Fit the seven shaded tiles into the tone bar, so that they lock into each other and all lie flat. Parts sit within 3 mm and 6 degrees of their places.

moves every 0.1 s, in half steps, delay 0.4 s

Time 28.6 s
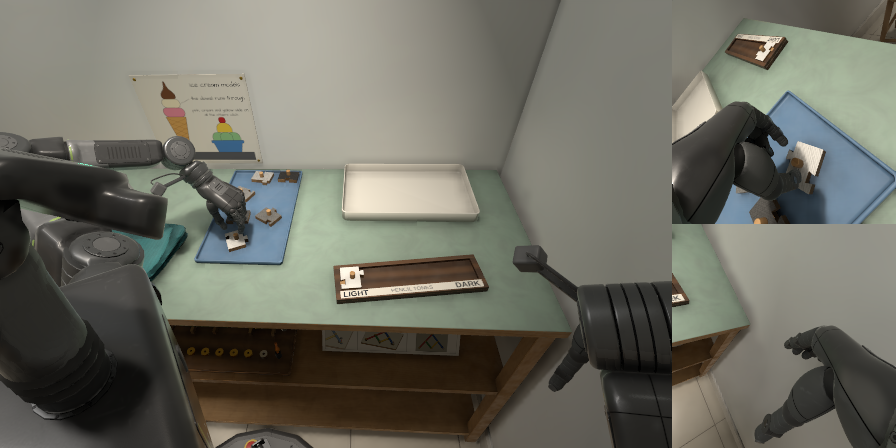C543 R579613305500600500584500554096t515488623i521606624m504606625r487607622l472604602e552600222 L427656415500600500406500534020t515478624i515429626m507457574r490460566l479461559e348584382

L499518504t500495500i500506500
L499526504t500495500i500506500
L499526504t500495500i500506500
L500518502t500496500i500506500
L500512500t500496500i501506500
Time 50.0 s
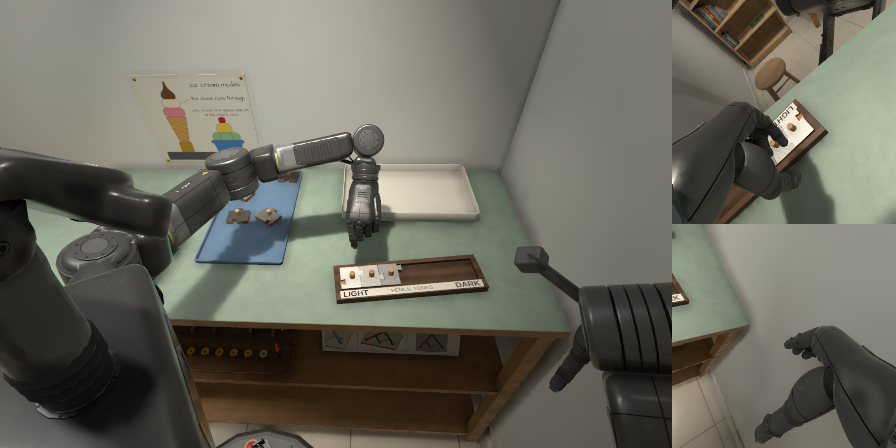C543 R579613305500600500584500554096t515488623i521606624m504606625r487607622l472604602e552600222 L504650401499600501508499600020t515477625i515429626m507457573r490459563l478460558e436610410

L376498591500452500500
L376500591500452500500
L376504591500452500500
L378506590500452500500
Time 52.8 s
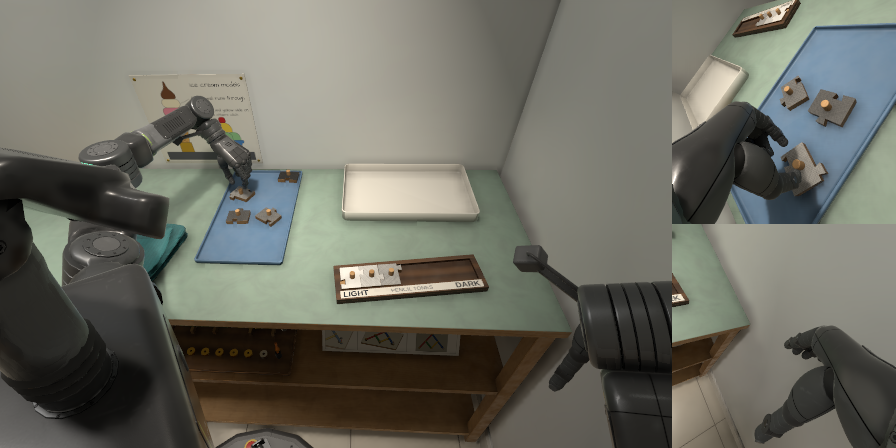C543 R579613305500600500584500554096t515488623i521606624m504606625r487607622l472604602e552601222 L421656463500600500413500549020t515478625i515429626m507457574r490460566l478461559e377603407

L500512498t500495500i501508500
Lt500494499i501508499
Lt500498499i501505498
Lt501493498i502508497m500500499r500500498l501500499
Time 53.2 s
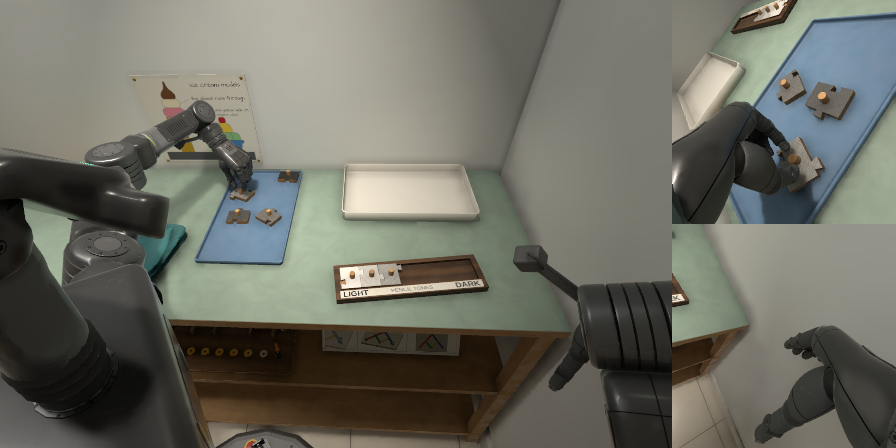C543 R579613305500600500584500554096t515488623i521606624m504606625r487607622l472604602e552601222 L421661465500600500413500549008t515471625i515438626m507457574r490460566l478461559e379605408

Lt501492498i501508497m500500497r500500497l501500497
hold
Lm500500497r500500497l500500497
Lm500500497r500500497
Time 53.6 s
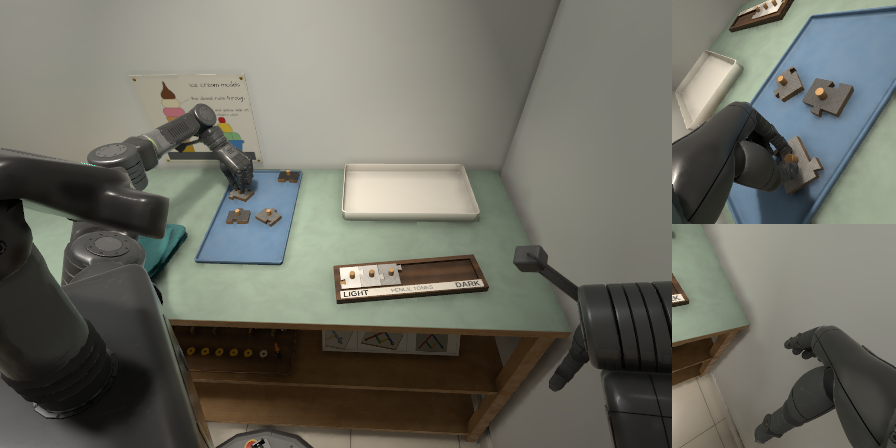C543 R579613305500600500584500554096t515488623i521606624m504606625r487607622l472604602e552601222 L420663465500600500413500549003t515468625i516444626m507457574r490460566l478461559e379605408

Lm500500497l500500498
L500492498m500500497r500499497l500499498
L500486498
L500478498m500499498
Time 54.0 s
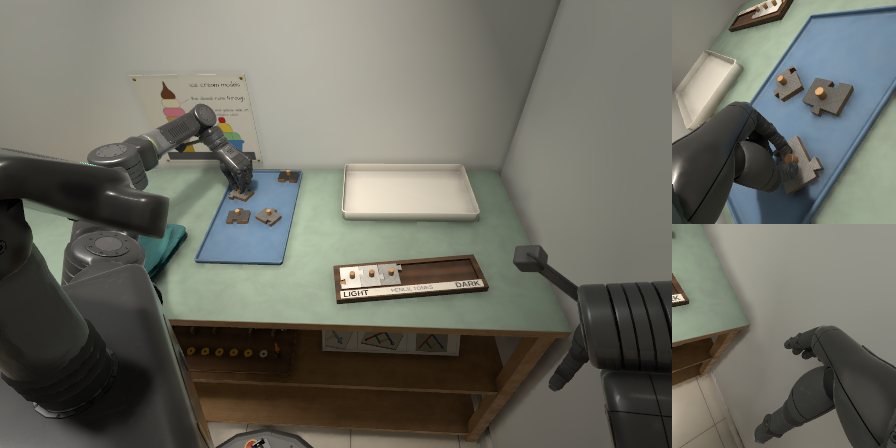C543 R579613305500600500584500554096t515488623i521606624m504606625r487607622l472604602e552601222 L420663465500600500413500549002t515467625i516444626m507457571r490460563l479461556e379605408

L500476498
L500482498
hold
hold
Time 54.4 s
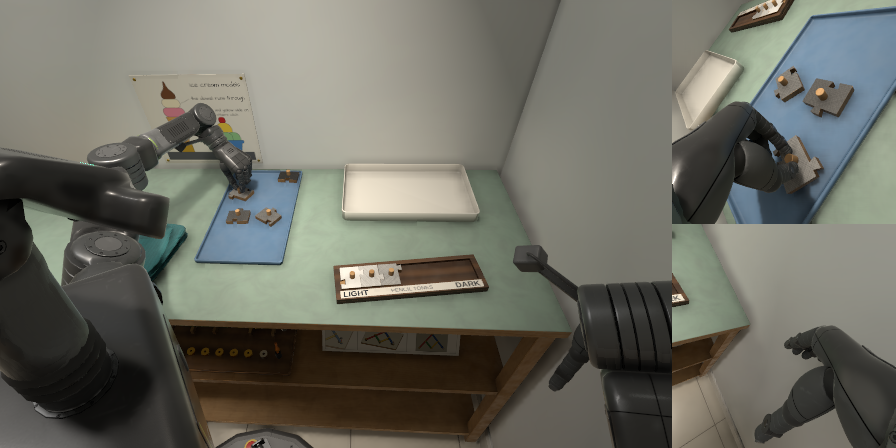C543 R579613305500600500584500554096t515488623i521606624m504606625r487607622l472604602e552601222 L420662465500600500413500549002t515467625i516444626m507457567r490459559l478460554e379605408

hold
L501484496
L504472493500498500500
L519456485500490500500
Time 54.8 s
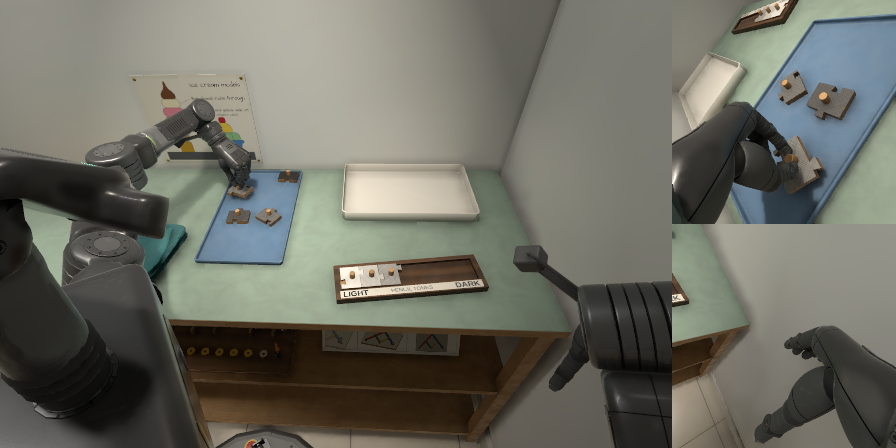C543 R579613305500600500584500554096t515488623i521606624m504606625r487607622l472604602e552601222 L420659465500600500413500549003t515467625i516444626m507456566r490459559l478460554e379604408

L538448472500480500500
L566452452502464500500
L593464434501452498500
L614476420499442496500
L621482416499438496500
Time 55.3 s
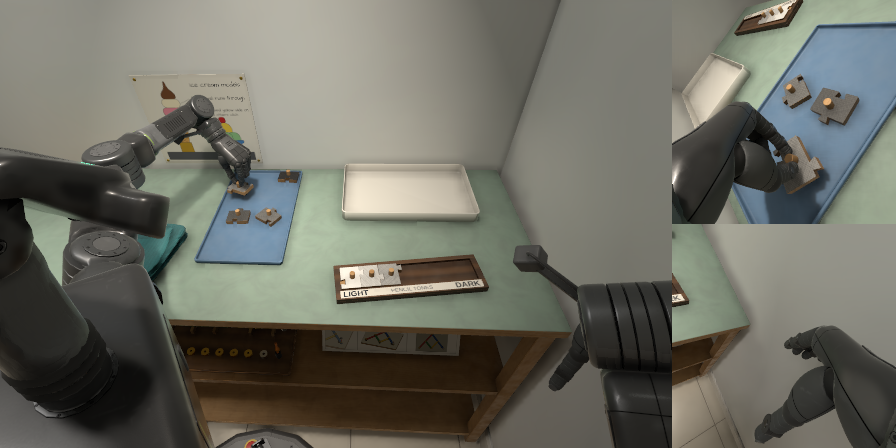C543 R579613305500600500584500554096t515488623i521606624m504606625r487607622l472604602e552601222 L422655464500600500412500547003t515467625i516444626m507456566r490459559l478460554e377603407

L619486417499438496500
L614488420499442496500
L611492423500444498500
L611492425501442498500
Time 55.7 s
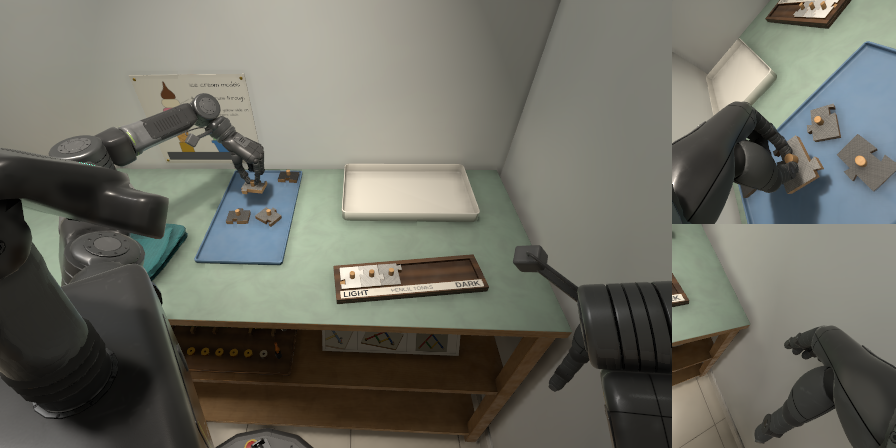C543 R579613305500600500584500554096t515488623i521606624m504606625r487607622l472604602e552601222 L438648453500600500402500520003t515467625i516444626m507456566r490459559l478460554e367597402

L611494425501442498500
L614494422501440496500e587546544
L620496418501438496500
L624496418501434498500
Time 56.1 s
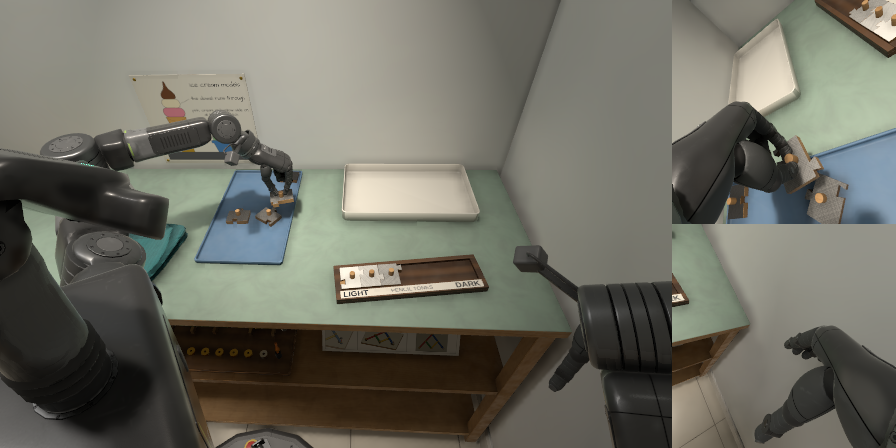C543 R579613305500600500584500554096t515488623i521606624m504606625r487607622l472604602e552601222 L460646438500600500402500481003t515467625i516444626m507456566r490459559l478460554e366596401

L623502416501434498500
L625502415501432498500
L625506415502434500500e715540487
L625506413502434500500e715526461
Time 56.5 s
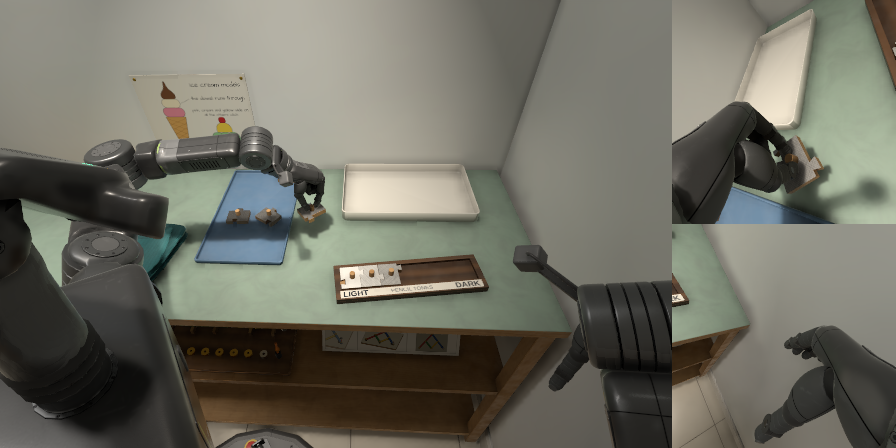C543 R579613305500600500584500554096t515488623i521606624m504606625r487607622l472604602e552600222 L483646423502600501417502445003t515467625i516444626m507456566r490459559l478460554e383605409

L621510414502436500500e701510439
L612512418502440500500e678484427
L597514428502448501500e648464426
L582516442502456500500e618458429
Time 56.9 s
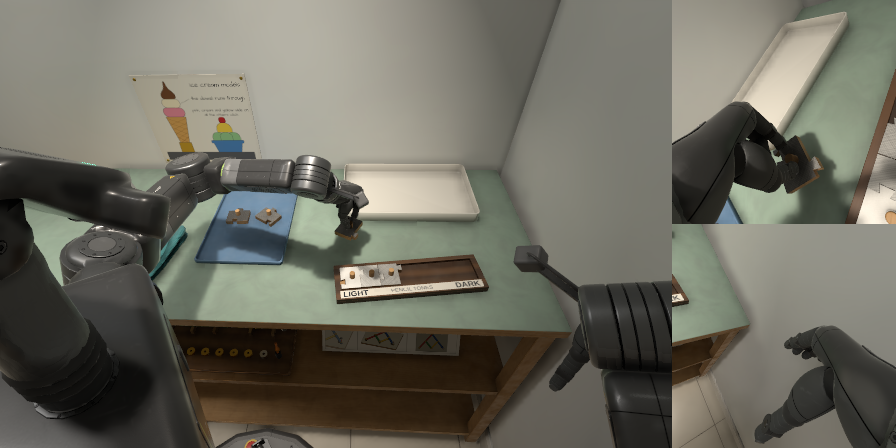C543 R579613305500600500584500554096t515488623i521606624m504606625r487607622l472604602e552601222 L507647407502600502448503414003t515467625i516444626m507456566r490459559l478460554e421616413

L561522456502466500500e584466440
L539524474501478498500e553476458
L521524484500488498500e531486474
L507520496e512490491
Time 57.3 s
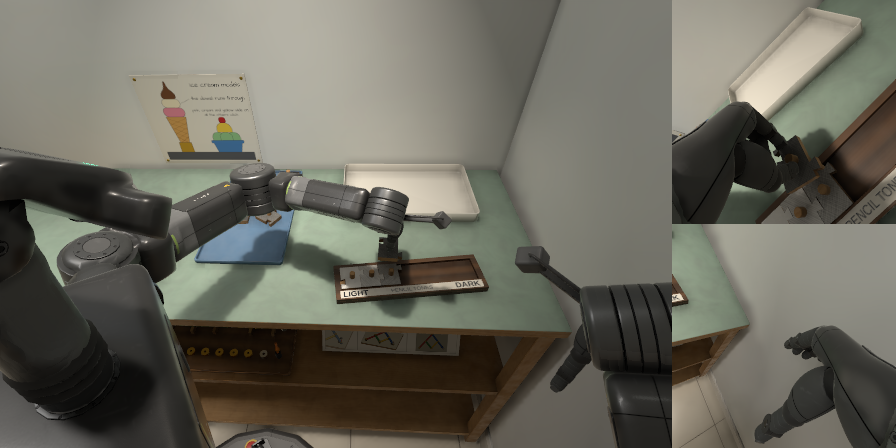C543 R579613305500600500584500554096t515488623i521606624m504606625r487607622l472604602e552600222 L529649392500600504486504401003t515467625i516444626m507456566r490459559l478460554e456614400

L500516498e505490497
Le502490500
L496502501500500500500
L498500500t502492498i501507498m500500499r500499499l500499499
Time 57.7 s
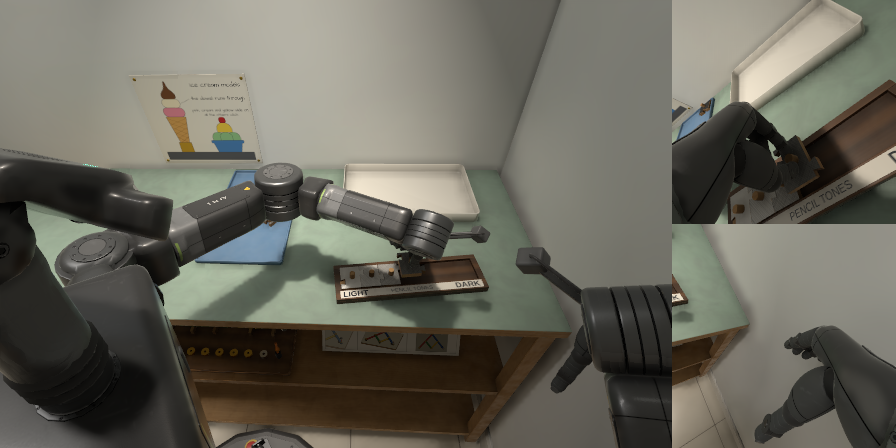C543 R579613305500600500584500554096t515488623i521606624m504606625r487607622l472604602e552600222 L539654385500600506504506400003t515467625i516444626m507456566r490459559l478460554e468609391

hold
hold
hold
hold
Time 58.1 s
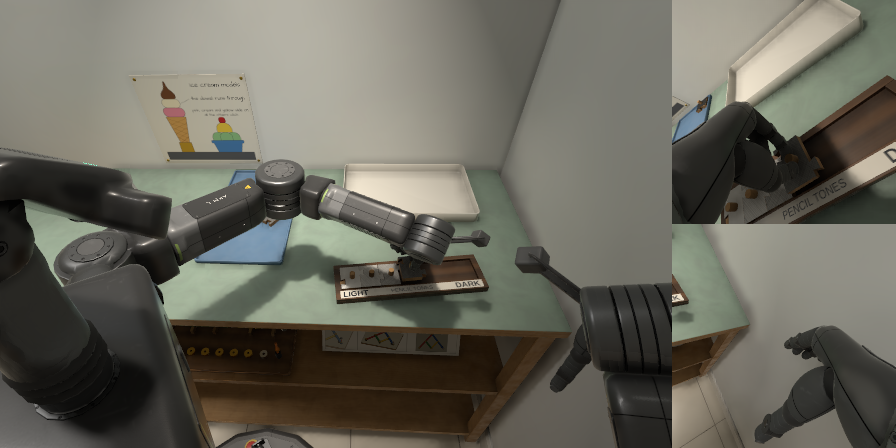C543 R579613305500600500584500554096t515488623i521606624m504606625r487607622l472604602e551600222 L539657385500600505504505400003t515467625i516444626m507456566r490459559l478460554e469607390

hold
L495498503
L493498504
hold
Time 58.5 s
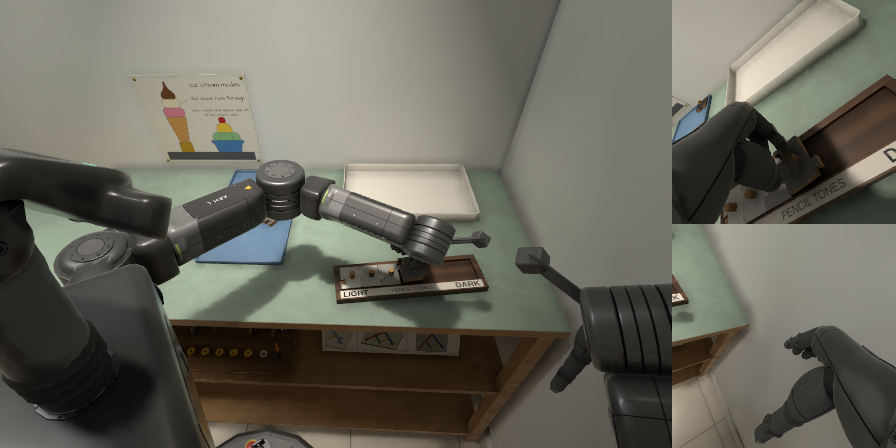C543 R579613305500600500584500554096t515488623i521606624m504606625r487607622l472604602e551600222 L539657385499600505504505400003t516467625i516444626m507455565r490458558l478459553e469607390

hold
hold
L499498496502506501500e502488500
L499500494502512501500e500482502
L498502492500512502500
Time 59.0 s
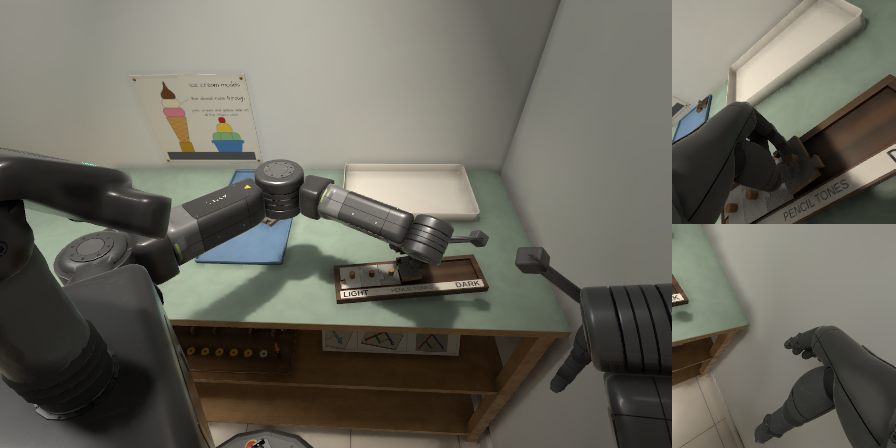C543 R579613305500600500584500554096t515488623i521606624m504606625r487607622l472604602e551600222 L539657385499600505504505400003t516467625i516444626m507455565r490458558l478459553e468607391

L497504497500508502500e499488502
L498504499e502492500
L498504500500502500500t499492498
L498506500
L496506501
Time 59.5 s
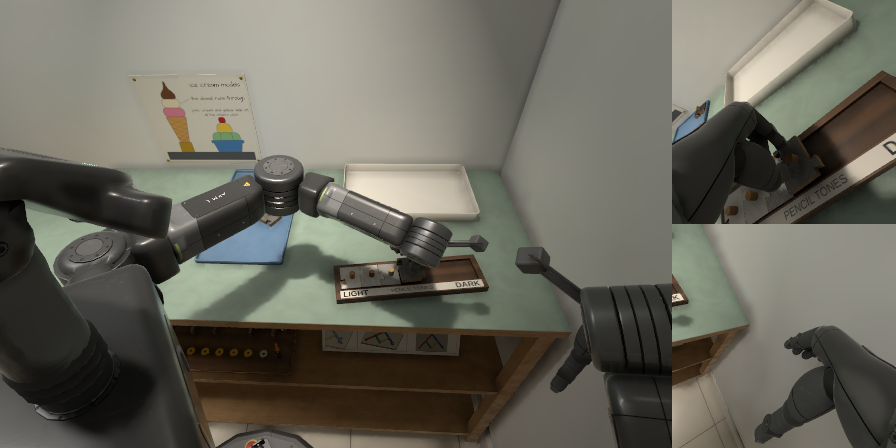C543 R579613305500600500584500554096t515488623i521606624m504606625r487607622l472604602e551600222 L539657384499600506499506400003t516467625i516444626m507455565r490458558l478459553e468605391

hold
L496502499
L496504501496498499500
L496506501494500500500
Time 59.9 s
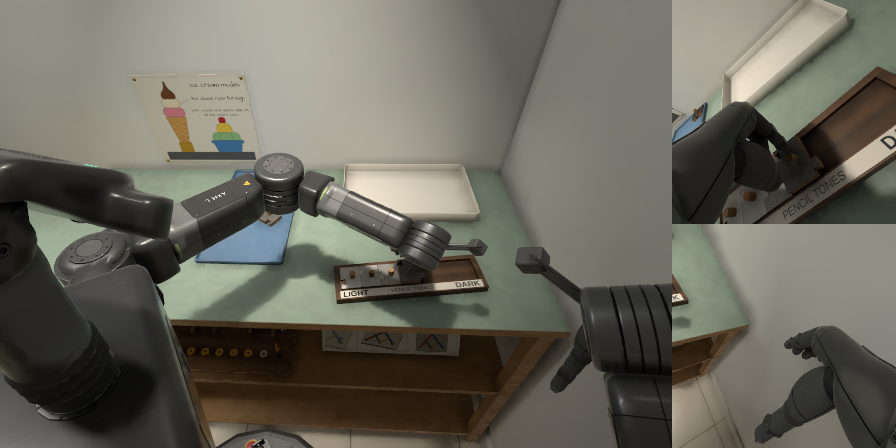C543 R579613305500600500584500554096t515488623i521606624m504606625r487607622l472604602e552601222 L539659384498600506497506400003t515467625i516443626m507455565r490458558l478459553e468604391

L497508505491500498500
L497508505491500498500
L497506505
hold
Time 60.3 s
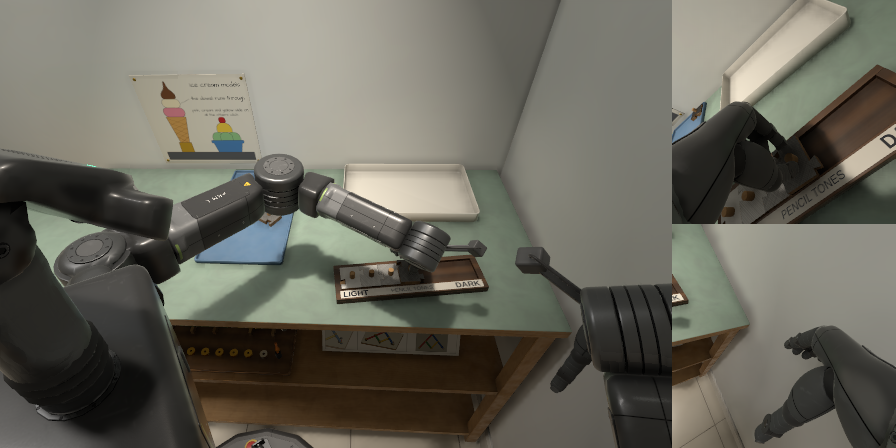C543 R579613305500600500584500554096t515488623i521606624m504606625r487607622l472604602e552601222 L539660384498600506497506400002t515467625i516443626m507455565r490458558l478459553e468605391

L498498500
hold
hold
Lt501496499i501504499
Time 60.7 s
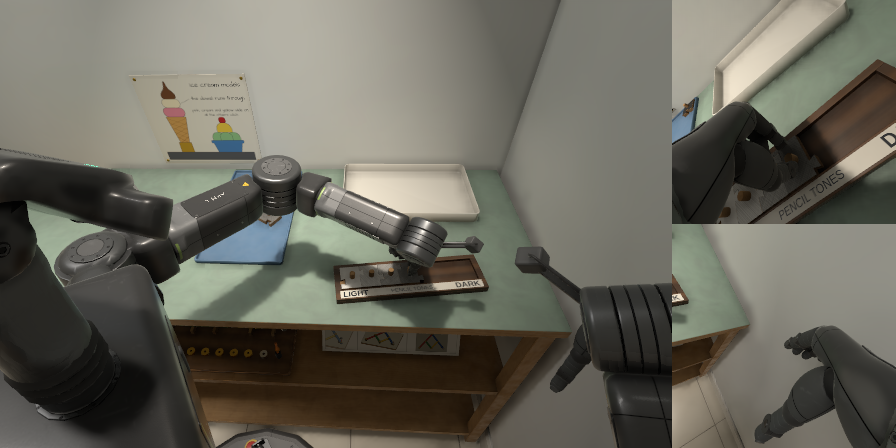C543 R579613305500600500584500554096t515488623i521606624m504606625r487607622l472604602e552601222 L539662385499600500497500400002t515467625i516443626m507455565r490458558l478459553e467606393

Lt501500500i500501500
L498496500t500501500i500499500
Lt500502500i500498500
Lt500502500i500498500
Lt500503500i500497500
Lt500507500i499491499m500501503r500500502l500501502
Lt500510500i499488499m500501505r500500504l500502503
Lt500506499m500500504r500501504l500501502
Lm500499504r499500503l500500502
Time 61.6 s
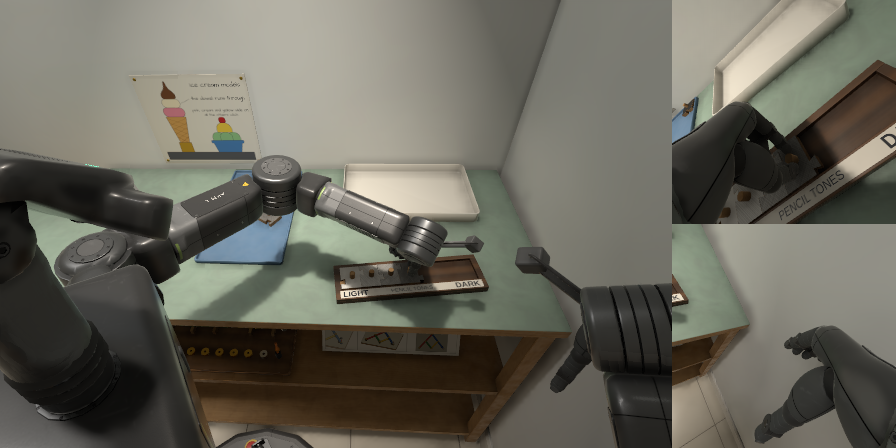C543 R579613305500600500584500554096t515488623i521606624m504606625r487607622l472604602e552601222 L539662385499600500497500400006t515469625i516441626m507455565r490458558l478459553e467606393

Lm500500502
Lm500500502r500500502l500500502
Lm499500502r500500502
Ll501500502
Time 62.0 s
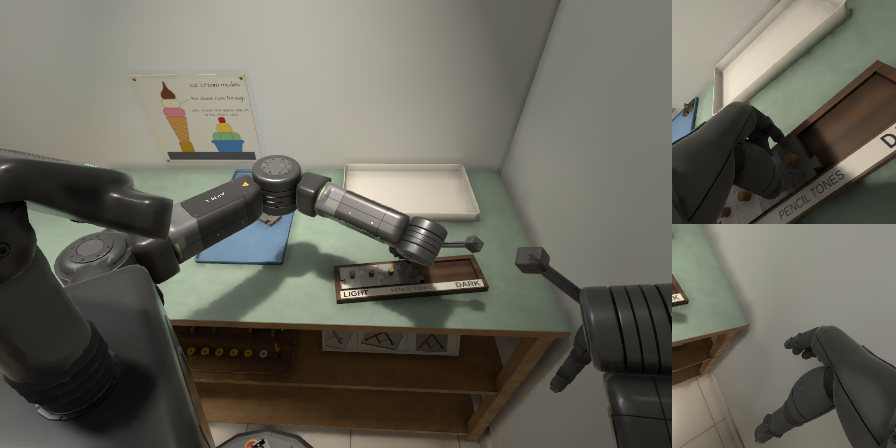C543 R579613305500600500584500554096t515488623i521606624m504606625r487607622l472604602e552601222 L539661385499600500497500400020t515478625i515430626m507456569r490458561l478460555e467606393

L498490500i500501500m500500502r500501501
L498480500r500501501
L494468501500502500500l500501501
L487458505500504500500r500501501
L467456517500512500500r500500501
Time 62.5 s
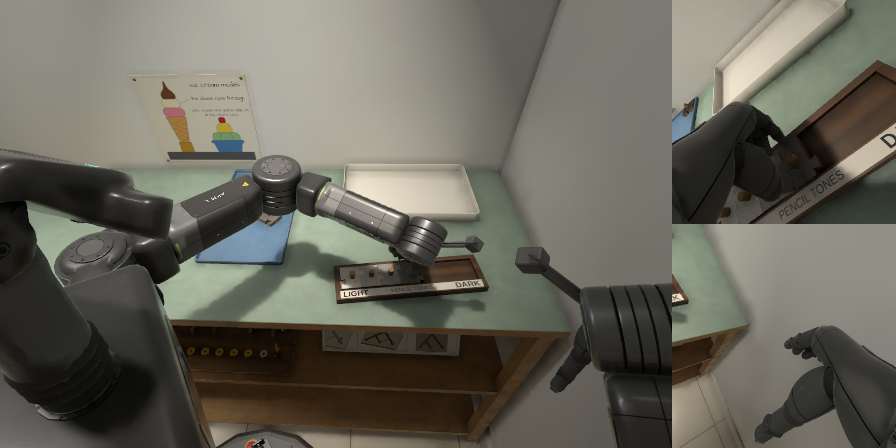C543 R579613305500600500584500554096t515488623i521606624m504606625r487607622l472604602e552601222 L539661385499600500497500400021t515478624i515428626m506456573r490459565l478460558e467606393

L439464536500520500500e431474554
L406474554500532500500e391478575
L379480569498542500500e348482585
L365484577498548500500e320490578
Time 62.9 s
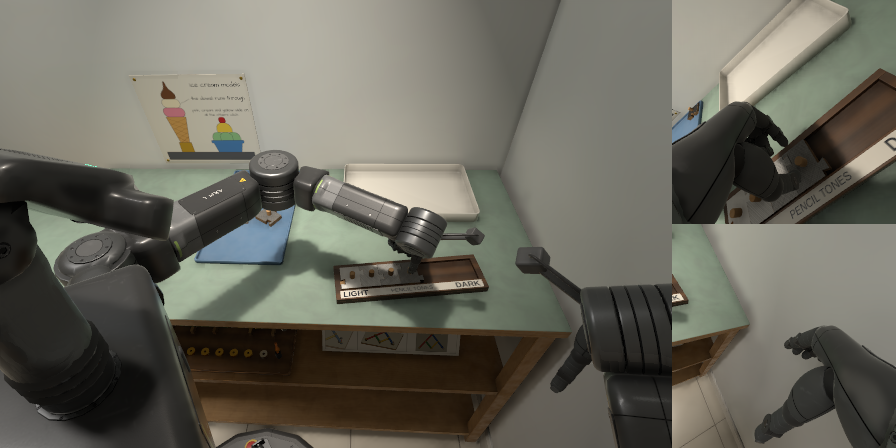C543 R579613305500600500584500554096t515488623i521606624m504606625r487607622l472604602e552601222 L537655385499600501495501400020t515478624i515429626m507456574r490460566l478461559e466603394

L357488581500550500500e299494561
L359490581500550500500e292498533
L359492581500550500500e289500507
L359498581500550500500e287502481
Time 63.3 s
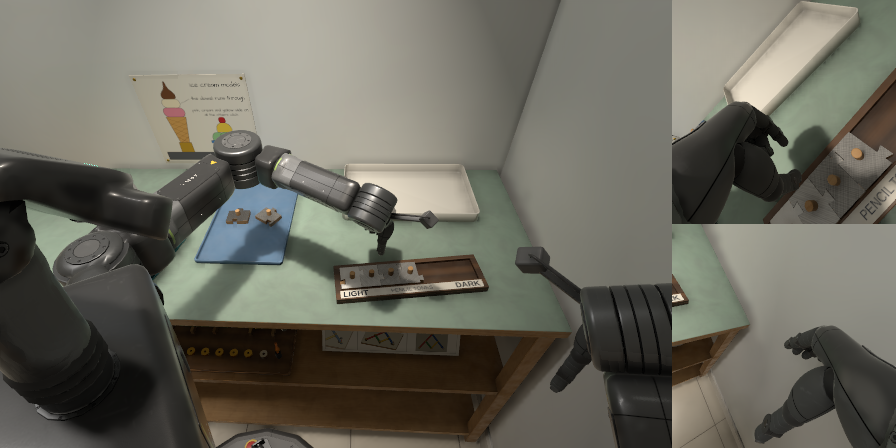C543 R579613305500600500584500554096t515488623i521606624m504606625r487607622l472604602e552600222 L519650396499600501473500404020t515478624i515429626m507456574r490460566l478461559e447599407

L359504579500548500500
L361504580500548500500
L361512578500548500500
L370516574500548500500
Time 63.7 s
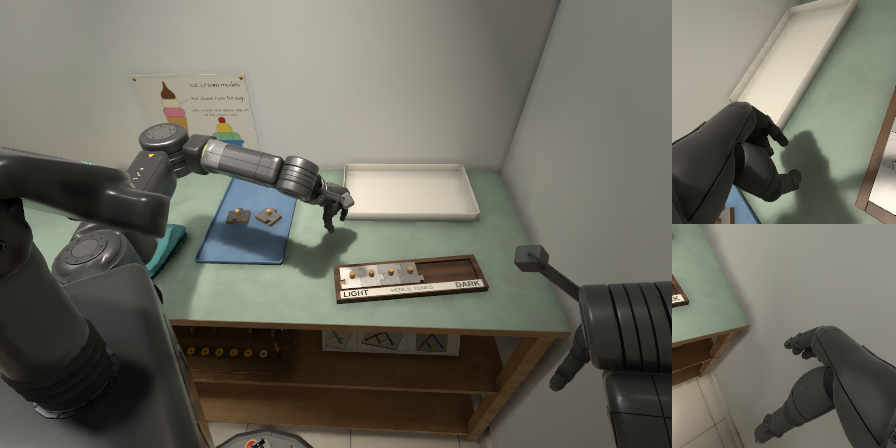C543 R579613305500600500584500554096t515488623i521606624m504606625r487607622l472604602e551600222 L492649412500600501442500418020t515478624i515429626m507456574r490460566l478461559e407598415

L381522569500544500500
L404522555500536500500
L428522541502526500500
L454514524502518500500
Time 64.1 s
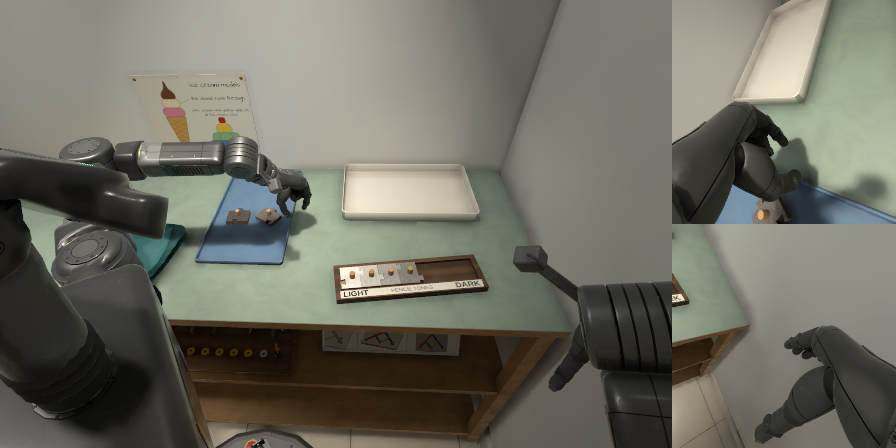C543 R579613305500600500584500554096t515488623i521606624m504606625r487607622l472604602e552601222 L465651427500600500419500441020t515478624i515429626m507456574r490460566l478461559e371600404

L474508513500510502500e492510494
L491502504e500510500
Le500504500
hold
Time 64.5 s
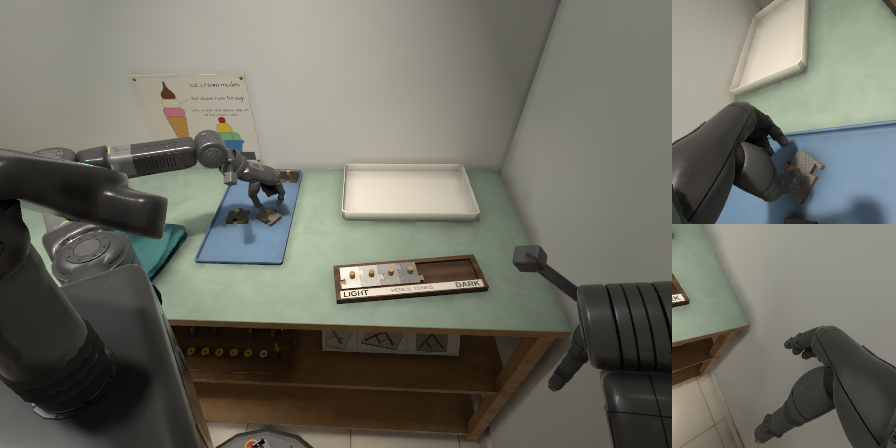C543 R579613305500600500584500554096t515488623i521606624m504606625r487607622l472604602e552601222 L448656437501600500408501460020t515478624i515429626m507456574r490460566l478461559e357599394

hold
hold
hold
hold
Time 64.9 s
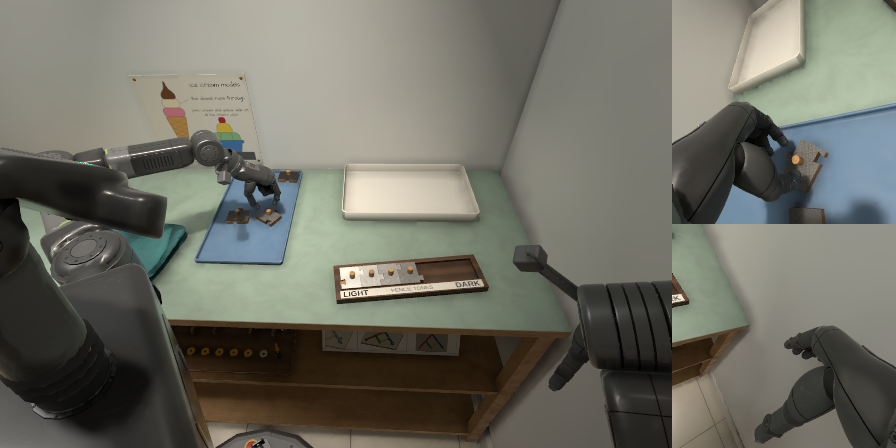C543 R579613305500600500584500554096t515488623i521606624m504606625r487607622l472604602e552600222 L446657439500600500407500463020t515478624i515429626m507456574r490460566l478461559e356600393

L501498496
L503498495
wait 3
L500508500t500497501i500505500
L500518502t500496501
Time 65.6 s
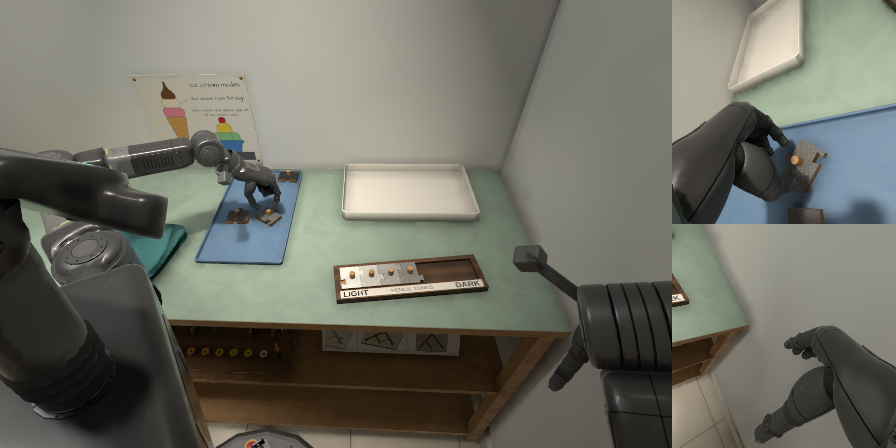C543 R579613305500600500584500554096t515488623i521606624m504606625r487607622l472604602e552600222 L446657438500600500407500463020t515478624i515429626m507456574r490460566l478461559e356600393

L499526502t500496500i500506500
L499524502t500495500i500506500
L500518500t500495500i500506500
L500510498t500496500i501506500
L500504498t500495500i501506500
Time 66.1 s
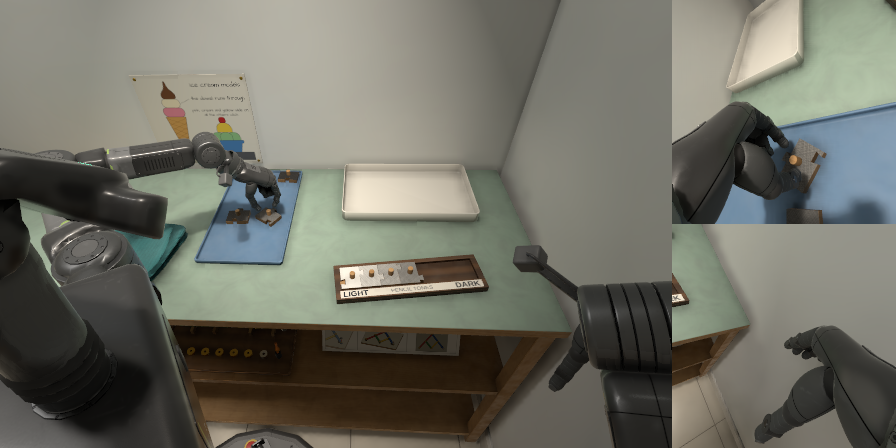C543 R579613305500600500584500554096t515488623i521606624m504606625r487607622l472604602e552600222 L446658439500600500407500463017t515476625i515433626m507456574r490460566l478461559e356600394

Lt500495500i501506500
Lt500495500i501506500
Lt500498499i500503499
Lt500494498i501507497m500500498r500500498l501500499
